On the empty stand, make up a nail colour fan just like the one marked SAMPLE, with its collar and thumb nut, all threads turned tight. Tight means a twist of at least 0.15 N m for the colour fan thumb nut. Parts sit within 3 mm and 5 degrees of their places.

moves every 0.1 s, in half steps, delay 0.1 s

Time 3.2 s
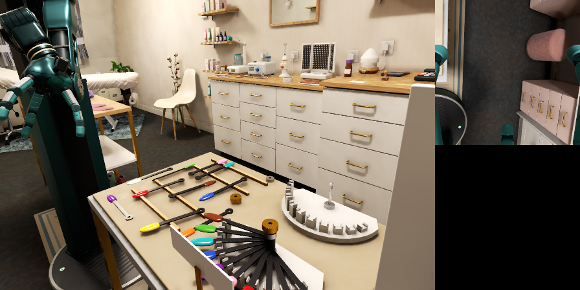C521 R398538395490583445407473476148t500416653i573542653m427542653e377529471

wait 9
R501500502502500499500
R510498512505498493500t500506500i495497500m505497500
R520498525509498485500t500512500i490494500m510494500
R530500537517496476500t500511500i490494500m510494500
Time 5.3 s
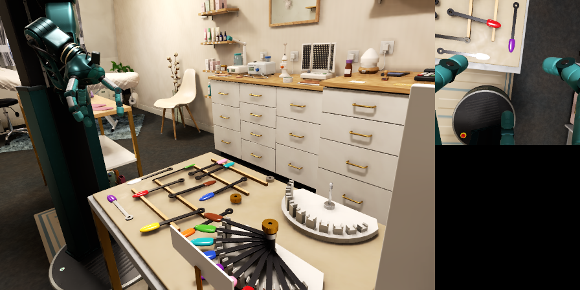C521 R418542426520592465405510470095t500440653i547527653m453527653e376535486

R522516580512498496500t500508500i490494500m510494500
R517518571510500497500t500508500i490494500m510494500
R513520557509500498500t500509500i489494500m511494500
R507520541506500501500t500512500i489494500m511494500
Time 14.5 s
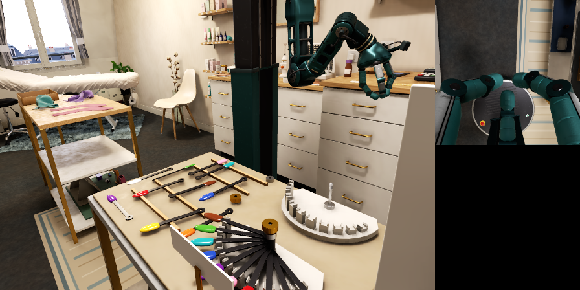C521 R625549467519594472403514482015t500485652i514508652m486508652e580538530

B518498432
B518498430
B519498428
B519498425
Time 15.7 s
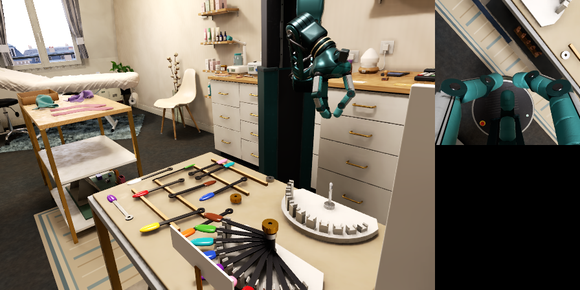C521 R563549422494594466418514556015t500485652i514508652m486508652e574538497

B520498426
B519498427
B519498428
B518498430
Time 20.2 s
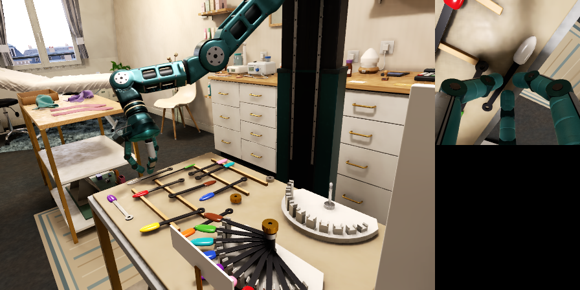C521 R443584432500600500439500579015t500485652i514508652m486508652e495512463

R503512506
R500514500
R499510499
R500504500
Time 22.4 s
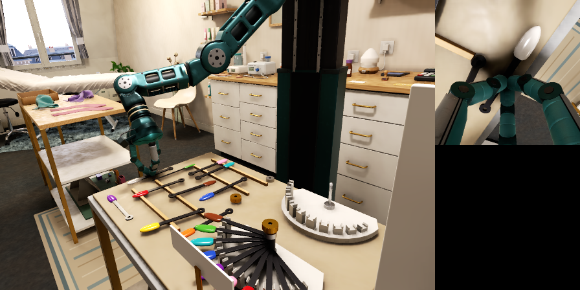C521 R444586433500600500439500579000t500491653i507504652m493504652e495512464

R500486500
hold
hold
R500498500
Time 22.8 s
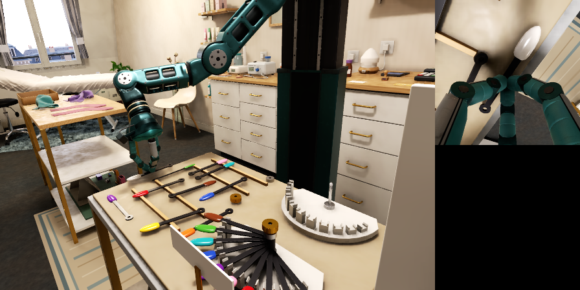C521 R444584433500600500439500579000t500491653i507504652m493504652e496513465

R500490500e501492501
R500476500e500476500
R500470500e500468500
R500476500e500474500
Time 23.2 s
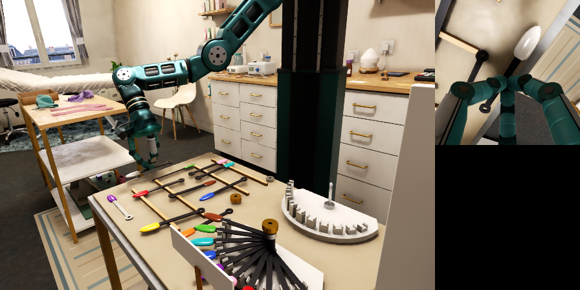C521 R444579433500600500439500579000t500491653i507504652m493504652e496509465

Re500488500
hold
hold
R500500500
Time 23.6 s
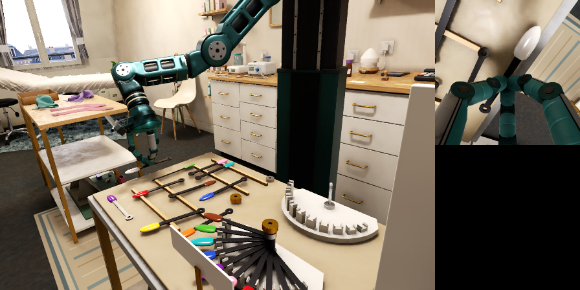C521 R444578433500600500439500579000t500491653i507504652m493504652e496507465

hold
R504496499
R513484490498500504500
R523474481496500507500
R537474473491500517500
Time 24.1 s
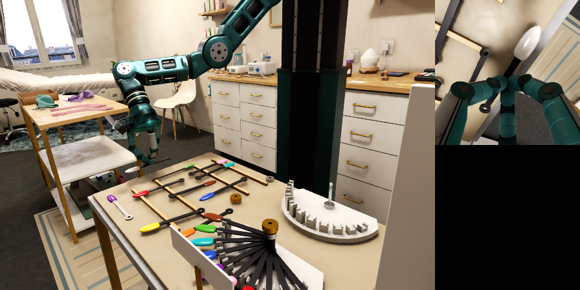C521 R445577433499600500439500579000t500491653i507504652m493504652e498510465

R550478466485500525500
R570478452481496529500
R585476438478494529500
R594478430483488519500
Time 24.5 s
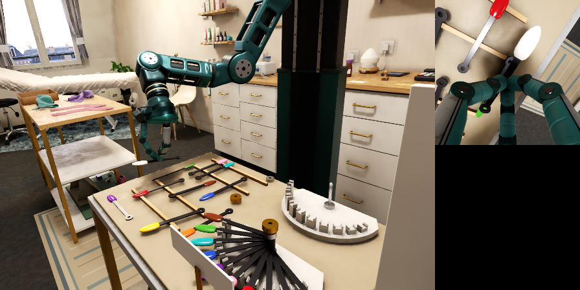C521 R456571424482598490438497579000t500491653i507504652m493504652e516523467

R592480429490482507500
R591484430496476498500
R592486431497474497500
R595486431499472499500
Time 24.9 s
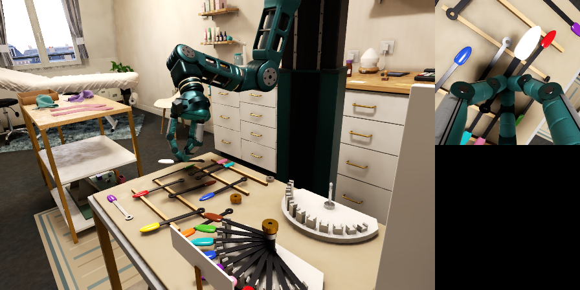C521 R478566407477595478427498569000t500491653i506504652m493504652e533529466

R598488434499470499500
R598488437499468499500
R599490439501466499500
R600490440500464500500
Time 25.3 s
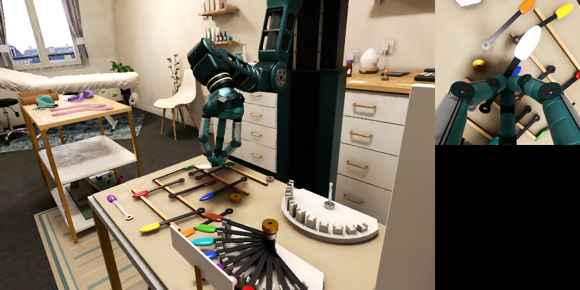C521 R497564394482595474415498553000t500491653i506504652m493504652e537529463

R600492443500464500500
R602494444500462500500
R604496447500462500500
R604496450503460500500
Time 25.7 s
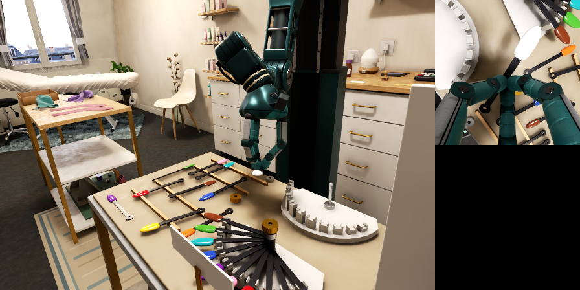C521 R520562381489595471404497528000t500491653i506504652m493504652e540528456

R604496450510458499500
R604500447521456499500
R604504447530456499500
R593508453533460499500
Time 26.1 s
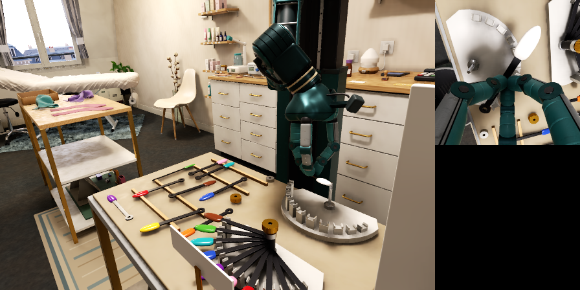C521 R546562368498598480400496491000t500491653i506504652m493504652e545520437

R580512462531464501500
R560516473523472501500
R539520485511482500500
R519516493503490500500
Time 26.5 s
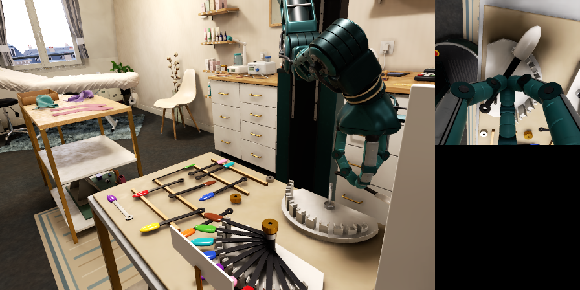C521 R561564361499600499405499469000t500491653i506504652m493504652e550510422

hold
hold
hold
hold
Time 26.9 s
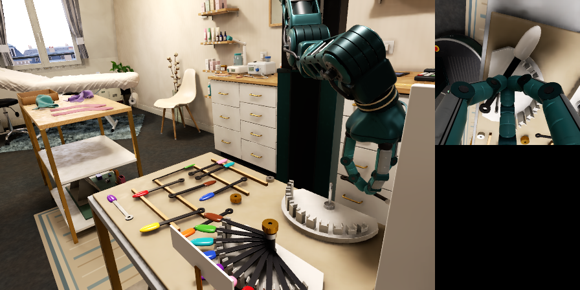C521 R564566360499600500407499464000t500491653i506504652m493504652e551507420

R487500501
R474500502501502499500
R469500502
R470502501
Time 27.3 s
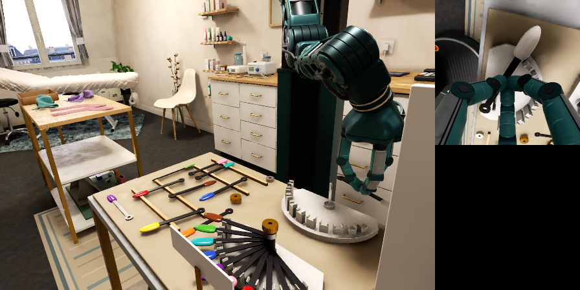C521 R560567360500600501406500465000t500491653i506504652m493504652e549507420

R482506501
R494510500
R500508500
hold
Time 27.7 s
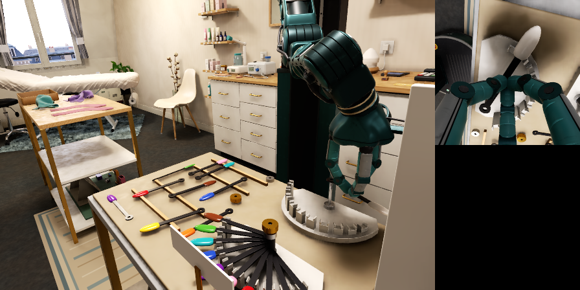C521 R557568361500600501406500465000t500491653i506504652m493504652e548507420

hold
R500500500
hold
R501502499
R501502499501498501500
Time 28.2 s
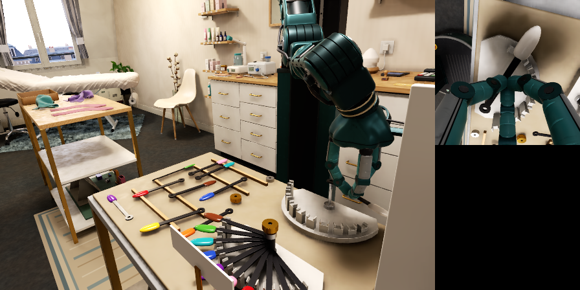C521 R557568361500600501406500465000t500491653i506504652m493504652e548507420

R501504499
R500506500500500500500
R500506500
R499504501
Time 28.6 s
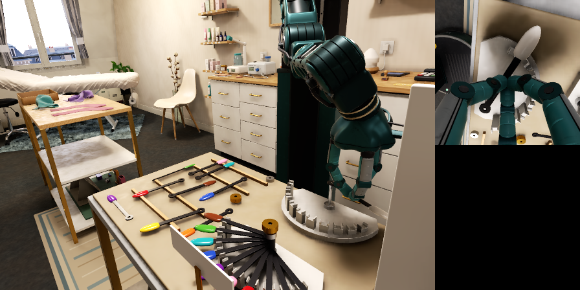C521 R557570360500600501406500465000t500491653i506504652m493504652e548506419

R500502500
hold
R500500500
hold
R499504501
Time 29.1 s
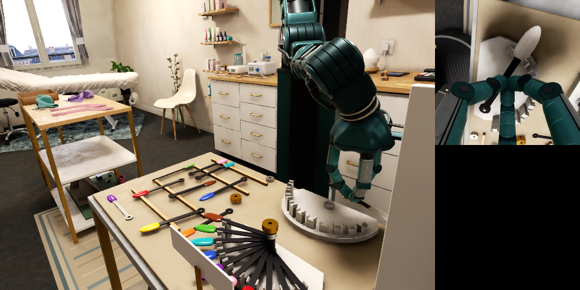C521 R557570360500600501406500465000t500491653i506504652m493504652e548506419

R499520501
R500538500
R499544499
R500544500
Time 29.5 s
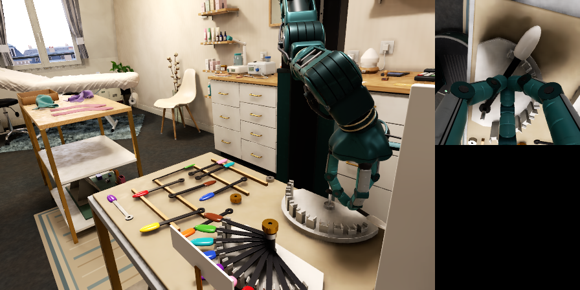C521 R557577360500600501407500465000t500491653i506504652m493504652e548505417

R500530500
R500514500
R500506500
hold
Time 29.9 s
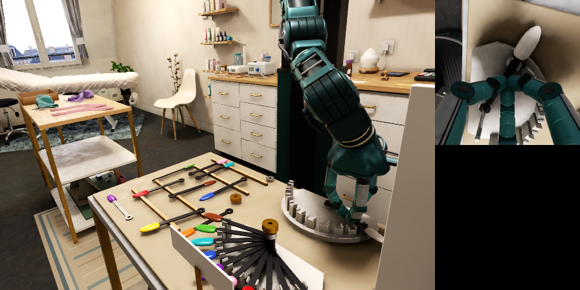C521 R557581360500600501407500465000t500491653i506504652m493504652e547503416

hold
Ri490494494
R500500500t500506497i494496496m506497496
Rt500499499i501501499m499501499
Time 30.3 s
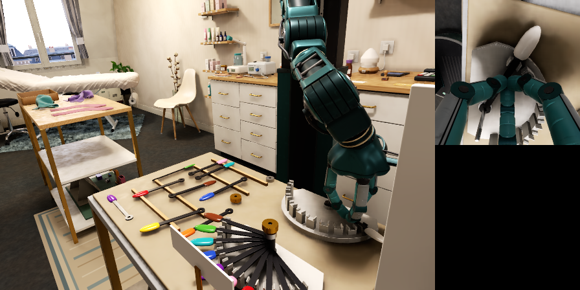C521 R557581360500600501407500465000t500491653i506504652m493504652e547503416

Rt500494500i507504501m493504501
Rt500493500
hold
hold
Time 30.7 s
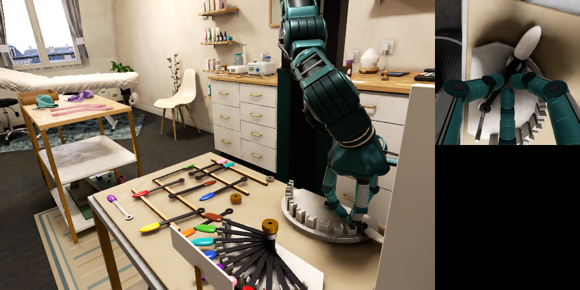C521 R557581360500600501406500465011t500485652i511506652m488507652e547503416

Ri503502500
hold
R499498499i503502501
R499492499i503502501
R492478500500504500500
R480466502494510500500
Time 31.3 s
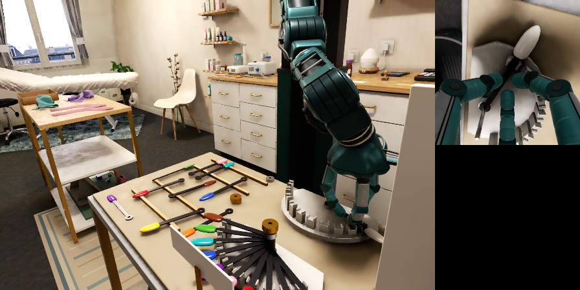C521 R557580360500600501406500465015t500484652i514508652m487508653e547504417

R460464508486520500500i499500500
R445468511477526499500
R425472514469536499500
R402476516460548499500
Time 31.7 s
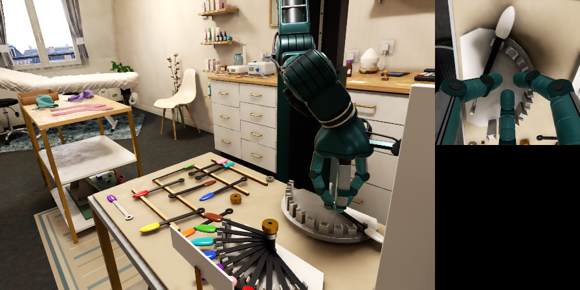C521 R549573361499600491403497477015t500484652i514508652m487508653e544513427

R386482517465554498500
R381486514475556497500
R379492513486558494500
R379498513493558493500
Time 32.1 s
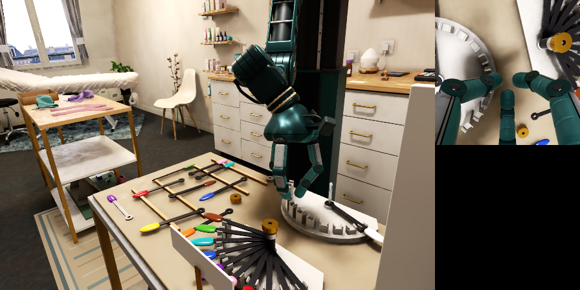C521 R525568364493595468401498517015t500484652i514508652m487508653e539523445

R380500510497556491500
R380502510500556489500
R381506511509556486500
R382508510523556481500
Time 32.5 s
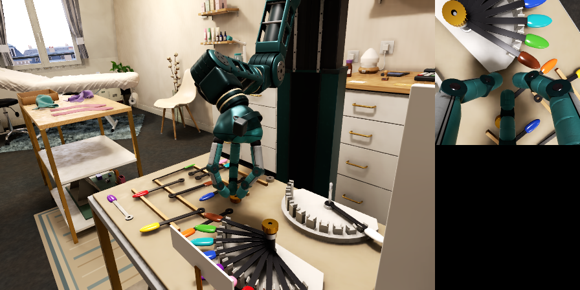C521 R495569367487595472421507561015t500484652i514508652m487508653e527520446

R394510507529550478500
R416512505527540479500
R438512504523530484500
R457512505514520492500
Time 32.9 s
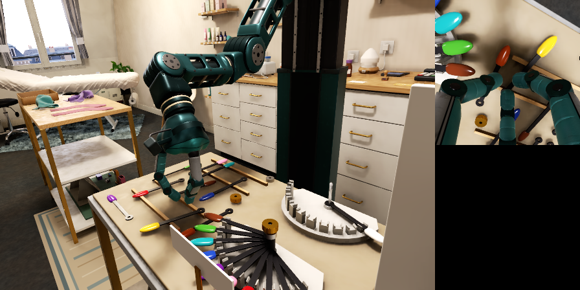C521 R474571369497600495448502585015t500484652i514508652m487508653e510504434

R473514504506514497500
hold
R497502500500502500500
hold
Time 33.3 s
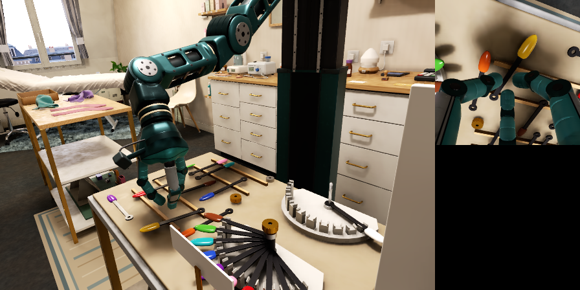C521 R469573370500600500456500590015t500484652i514508652m487508653e506498432

hold
R500502500
R500512500e499508499
R500524500e500524500
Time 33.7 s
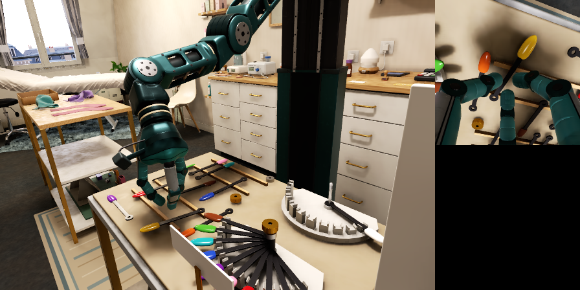C521 R469574370500600500456500590015t500484652i514508652m487508653e506498431

R500530500e500532500
R500522500e500524500
Re500510500
hold
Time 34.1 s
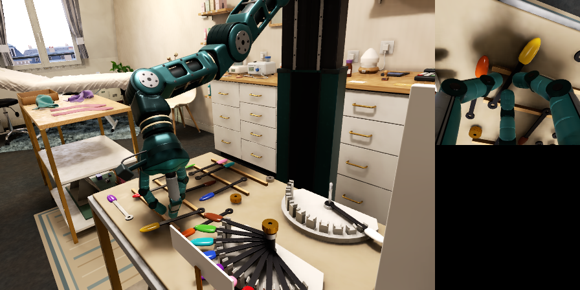C521 R469579370500600500456500590015t500484652i514508652m487508653e506503431

hold
hold
hold
R511510517
